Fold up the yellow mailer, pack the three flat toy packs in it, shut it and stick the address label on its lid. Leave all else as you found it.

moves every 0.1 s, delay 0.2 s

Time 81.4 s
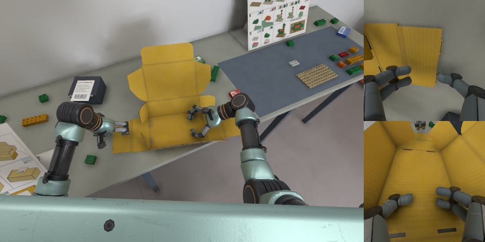C560 R509668342421562500487484598040t500471629i512528631m488528630e555624264 L434666330515597521402518488046t500532630i512469631m488469631e415625242 E502560

L512507503
L511497504
L507492503
Rm500502504 L505489503t500495499
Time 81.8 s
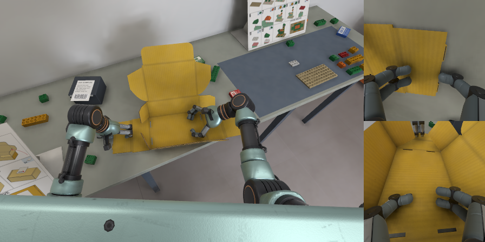C560 R509668342421562500487484598040t500471629i512528631m488528630e555624264 L437669330511598519402513487051t500537631i512469631m488469631e423627242 E502560

Rt500501502 L506487503t500494498
Rt500501501 L507486503t500492498
L509485504t500491497
L512484504t500490497
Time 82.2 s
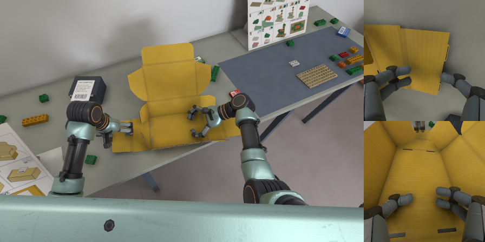C560 R509668342421562500487484598040t500471629i512528631m488528630e555624264 L438663330511598519402513487052t500538631i512469631m488469631e424627244 E502560

L515484505t500489496
L519484505t500488496
Rm500503504 L522486506t500488496
L523490505
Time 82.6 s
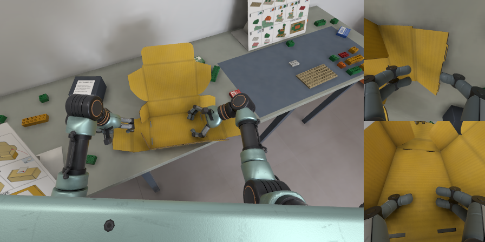C560 R510668342421562500488484598040t500471629i512528631m488528630e555624264 L443656331510598520402513487047t500533628i512469631m488469631e429628247 E502560

L522494505t500492500
L514498504t500496501
L505500503500500500500t500502502
Lt500507503
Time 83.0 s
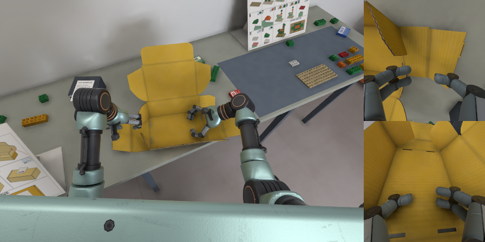C560 R509668342421561500488484598040t500471629i512528631m488528630e554624264 L449653332511598519402514487038t500524627i512469631m488469631e439629249 E502560

Lt500507502
hold
Rt500502502
L492502502500501499500t500501500
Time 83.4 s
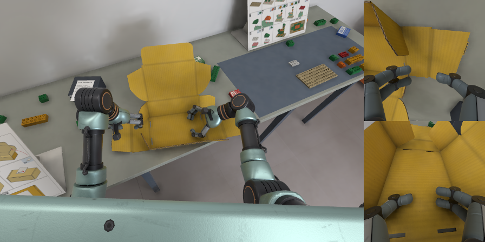C560 R509668342421561500488484598040t500471629i512528631m488528630e555624264 L449653332511597519402514487045t500531629i512469631m488469631e439629249 E502560

Rm500504504 L476503501500501497500
L465511499500501495500
Rm500504503 L463524497500501494500
L475533498501501493500
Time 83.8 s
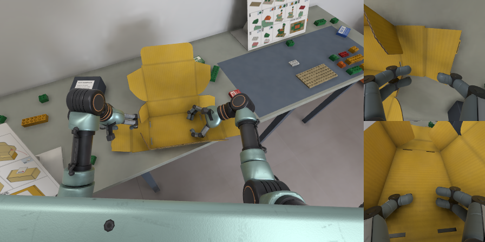C560 R509668342421561500488484598040t500471629i512528631m488528631e554624264 L441654331515597520402517488046t500532629i512469631m488469631e422627247 E502560

L492535500501501493500
L513527504501502492500
L532512507501502491500
L538491508502502491500
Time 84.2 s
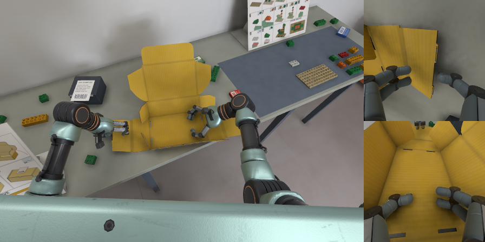C560 R509668342421562500487484598040t500471629i512528631m488529630e555624264 L439667331527594521405529491046t500532629i512469631m488469631e412624242 E502560

Rm500503504 L532469506502502491500
L526458506501502491500
L526458506500501492500
Rt500501502 L531464507500501493500
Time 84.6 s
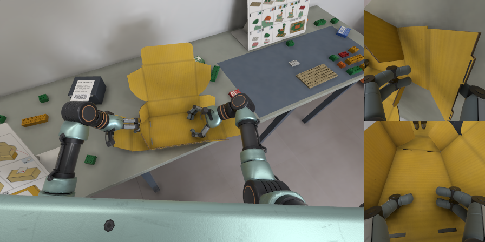C560 R509668342421562500487484598040t500471629i512528631m488529630e555624264 L452655333539589522409541494047t500533630i512469631m488469631e418626245 E502560

L537469508501501493500
L540478508501501493500
Rm500503504 L540486508500501494500
L536494508500501495500t500498500
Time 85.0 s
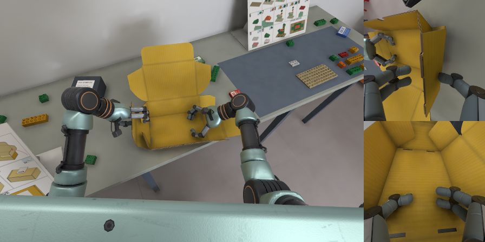C560 R509668342421562500487484598040t500471629i512528631m488528630e555624264 L467643335548585523414550496047t500533630i512469631m488469631e430628251 E502560

L527501506500501497500
L517504505500501498500
hold
hold
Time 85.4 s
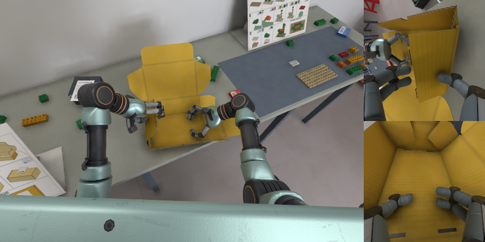C560 R509668342421561500488484598040t500471629i512528631m488528630e554624264 L476642336551583523415553497046t500532629i512469631m488469631e445628252 E502560

hold
L480507499500500499500t500504506i500493508m500492508
Rt500500502 L459511495500500498500t500513515i500489514m500489514
Rt500500501m500503504 L448511493500500497500t500520517i500490513m500490513
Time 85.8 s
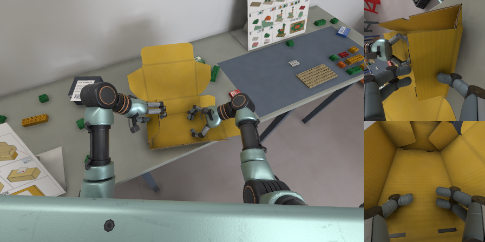C560 R508668342421561500488484598040t500471629i512528631m488528631e554624264 L471643335552582523416554498051t500533632i512465635m488465635e440629251 E502560

L449508494
L450509495500501498500t500508505i500495504m500495504
Rm500503504 L452508495t500502500
L452498498499499504500t500497498m500497501
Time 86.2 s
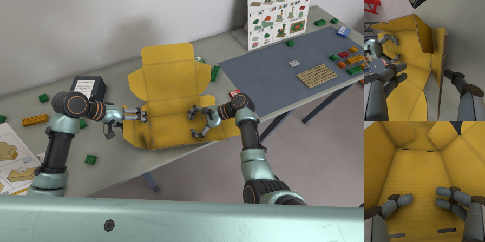C560 R509668342421561500488484598040t500470629i512528631m488528630e555624264 L450646332555580523418557498078t500550647i512455646m488455646e405621245 E502560

Rt500501502 L454488501498498510500
L454490500497498513500
L454502497497497514500
Rt500502502 L469521497498498511500
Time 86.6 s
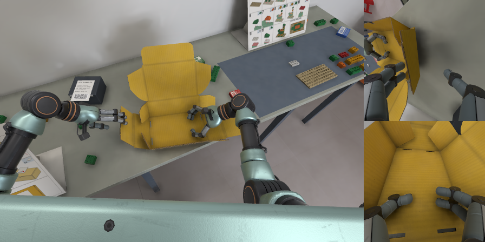C560 R509668342421561500488484598040t500470629i512528631m488528630e555624264 L433643331545586522412547496077t500548645i512453647m488454647e383604244 E502560

Rm500504504 L492533500
L520529506501502491500
L541515510503504479500
L547501512504504477500
